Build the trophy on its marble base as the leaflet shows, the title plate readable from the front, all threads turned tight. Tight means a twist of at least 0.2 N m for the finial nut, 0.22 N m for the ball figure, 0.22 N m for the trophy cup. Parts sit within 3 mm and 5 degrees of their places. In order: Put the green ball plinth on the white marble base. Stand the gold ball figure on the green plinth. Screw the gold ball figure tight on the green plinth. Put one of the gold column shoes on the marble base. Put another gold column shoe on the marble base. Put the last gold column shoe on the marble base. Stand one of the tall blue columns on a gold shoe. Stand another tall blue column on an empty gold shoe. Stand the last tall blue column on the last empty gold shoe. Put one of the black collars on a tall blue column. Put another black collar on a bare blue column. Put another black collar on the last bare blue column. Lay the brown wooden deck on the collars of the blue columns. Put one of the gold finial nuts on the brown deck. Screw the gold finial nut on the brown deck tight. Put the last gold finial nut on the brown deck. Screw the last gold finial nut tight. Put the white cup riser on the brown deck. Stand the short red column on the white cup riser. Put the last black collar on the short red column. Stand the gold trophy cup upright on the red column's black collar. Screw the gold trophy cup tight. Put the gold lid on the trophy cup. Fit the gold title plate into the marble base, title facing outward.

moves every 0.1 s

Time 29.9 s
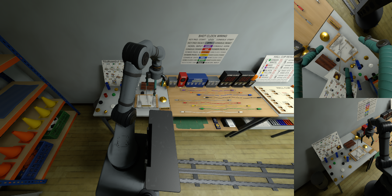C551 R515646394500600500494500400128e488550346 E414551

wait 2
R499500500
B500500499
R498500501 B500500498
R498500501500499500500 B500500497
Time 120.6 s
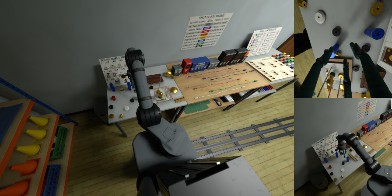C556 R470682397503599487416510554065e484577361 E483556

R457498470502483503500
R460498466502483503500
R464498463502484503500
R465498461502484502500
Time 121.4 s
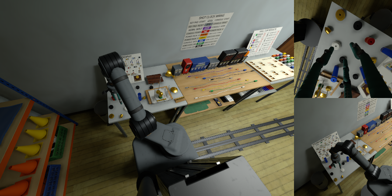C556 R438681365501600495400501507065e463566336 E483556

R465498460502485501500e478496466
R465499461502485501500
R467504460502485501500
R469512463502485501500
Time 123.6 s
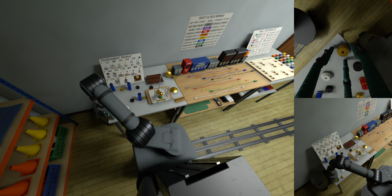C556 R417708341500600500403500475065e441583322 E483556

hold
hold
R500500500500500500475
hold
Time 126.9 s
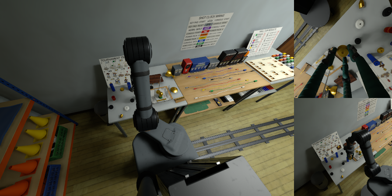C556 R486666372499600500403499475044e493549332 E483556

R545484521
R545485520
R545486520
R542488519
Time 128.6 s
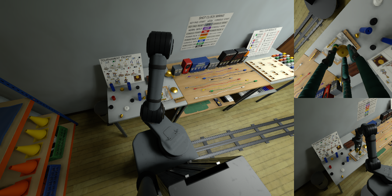C556 R517661386500600500403500475044e511549341 E483556

R499505499
R500504500
R500504500
R500505500
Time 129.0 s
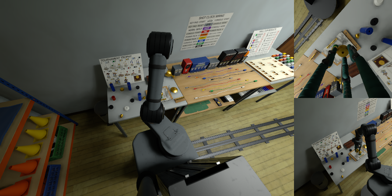C556 R517663385500600500403500475044e511549342 E483556

hold
hold
hold
R500511500
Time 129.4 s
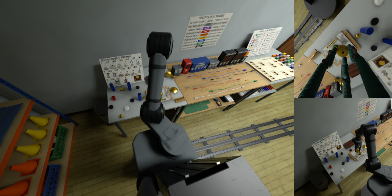C556 R517664386500600500403500475044e511550342 E483556

R500523500
R500530500
R500533500
R500533500
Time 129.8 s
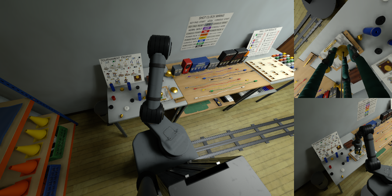C556 R517677385500600499403499475044e512555349 E483556

R500532500
R500532500e500521514
R500532500
R500529500
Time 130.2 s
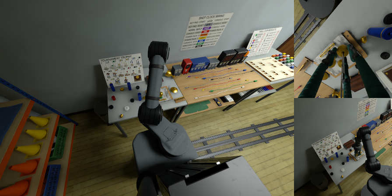C556 R517692386500600499403499475044e513565357 E483556

R500525500
R500519500
R500513500501500499512
R500506500
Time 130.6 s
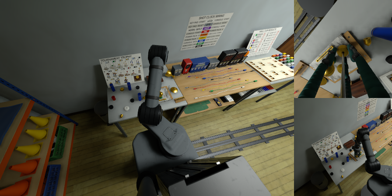C556 R517699385500600500403500475045e513571361 E483556

R500502500500500500500
R500500500
hold
hold
hold
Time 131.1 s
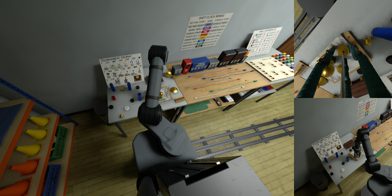C556 R517699385500600500403500475056e513572361 E483556

hold
R500487500
R499473500500500500515
R492461499500501501500
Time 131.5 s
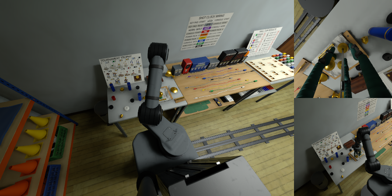C556 R516691385500600500403500475060e512567358 E483556

R483458499500502503500
R469466500499503505500
R456479500499504507500
R448491501499505508500
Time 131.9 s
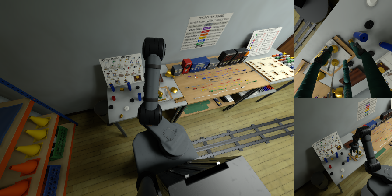C556 R501679386492600500402493480071e507558350 E483556

R446498501499505508500
R447500505499505508500
R447500510499505508500
R449500517499504508500
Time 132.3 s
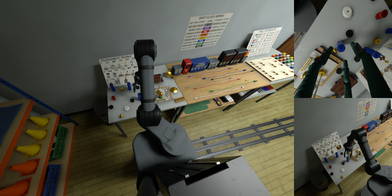C556 R479678389482598500402482488071e497560351 E483556

R451500522500504507500
R454500527500504507500
R455500530500503507500
R457500532500503506500
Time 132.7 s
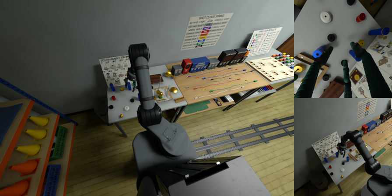C556 R459678400474596500404474493071e490567357 E483556

R457500532500504506500
R457500532500504507500
R457501532500503507500
R461506530500503506500
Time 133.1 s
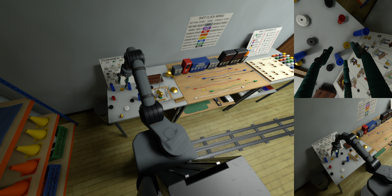C556 R441679414467594499406467498071e484579364 E483556

R467513526500503505500
R478528517500502504500
R489540508
R494538503
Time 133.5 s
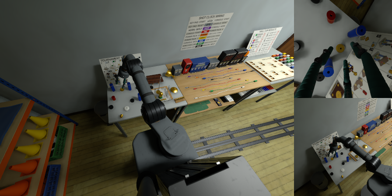C556 R433692419463593499407463500071e481596370 E483556

R495527502
R497514501
R499505501
hold
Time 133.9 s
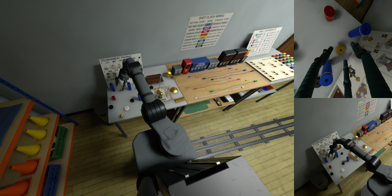C556 R432697420463593500407463500071e480602371 E483556

hold
hold
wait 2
R498507500
R495513500
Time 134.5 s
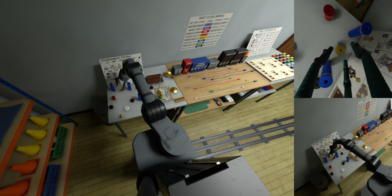C556 R431699420463593500407463500071e480603371 E483556

R492516501
R492516501
R494514500
R496510501
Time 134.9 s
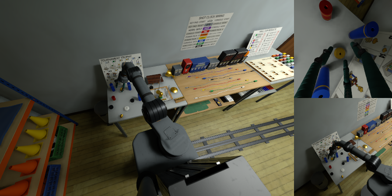C556 R428705420463593500407463501071e478611371 E483556

R497507501
R498506501
hold
hold
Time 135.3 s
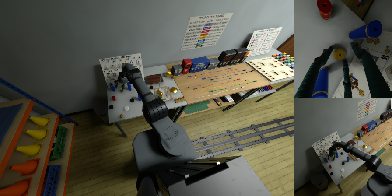C556 R428707420463593500407463500071e478615371 E483556

hold
R499500500500500500479
hold
hold
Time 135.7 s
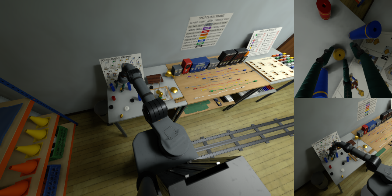C556 R427707420463593500407463500062e478615371 E483556

hold
hold
hold
hold
hold
R500500500500500500506
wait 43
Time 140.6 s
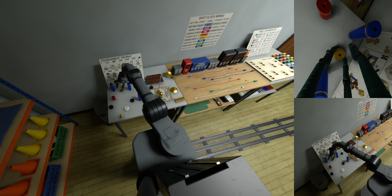C556 R427707420463593500407463500054e478615371 E483556

R500487500
R500472500
R500457499
R502451498
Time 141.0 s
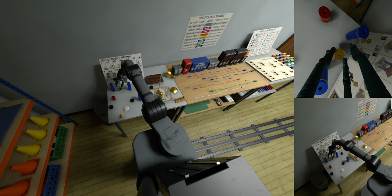C556 R427696420462593501407462500054e478604371 E483556

R509449498500501499500
R517453496499503499500e508456490
R530463492499506499500e512457487
R542473490499508499500
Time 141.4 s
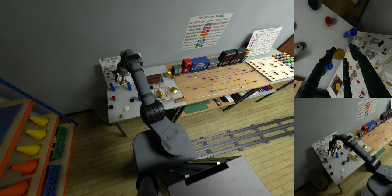C556 R435677419463593503407463505054e481584366 E483556

R548478490499509499500
R550479490498509498500
R549480490498508498500
R549480490498508498500
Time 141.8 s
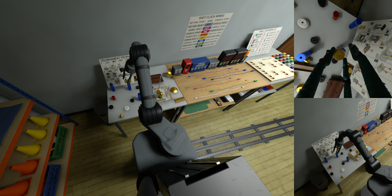C556 R455667414464593508409464518054e492568359 E483556

R549479489499509499500
R550479490499509499500
R550479490499509499500
R549480491499509499500
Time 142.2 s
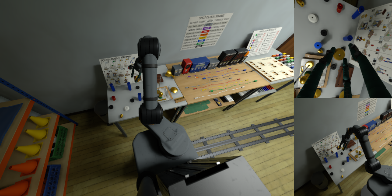C556 R476658410466593512412464530054e503557351 E483556

R549480491499509499500
R550480490499509499500
R550479490499509500500
R549479491499509500500
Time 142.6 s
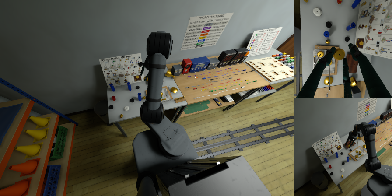C556 R497649406469593517416464542054e512550343 E483556

R549480491499509500500
R550480490499509500500
R550479490500509500500
R550479491500509501500
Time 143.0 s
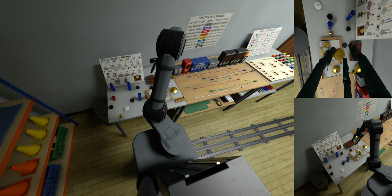C556 R518639401471593521423464553054e521545336 E483556

R549480491500509501500
R549482491499509501500
R545493491499509501500
R540507492500508500500
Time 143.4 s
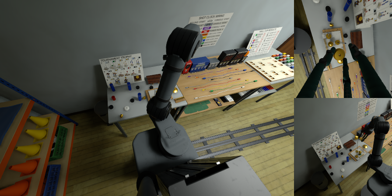C556 R539633397473593525432463563054e530543332 E483556

R527524495500505500500
R514536498
R505543500500501499500
R501543500e505514513
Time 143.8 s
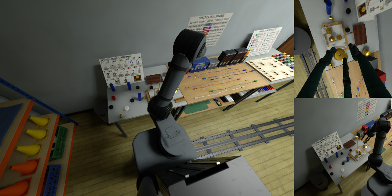C556 R547647396473593526435463566054e536547337 E483556

R499535499
R499526500
R500515500
hold
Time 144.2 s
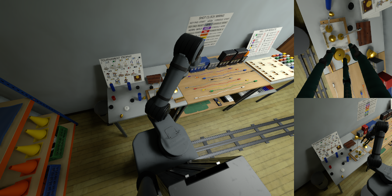C556 R547658396474593526435463566054e538552341 E483556

hold
hold
hold
hold
hold
